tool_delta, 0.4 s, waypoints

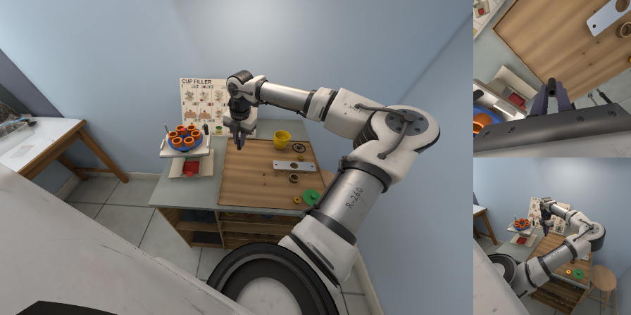R 11 421 464, 0 100 0, 87 0 -48, 17. Base. Camera 1400, 0 74 67, 100 0 0

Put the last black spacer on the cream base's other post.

R466368441500500504492
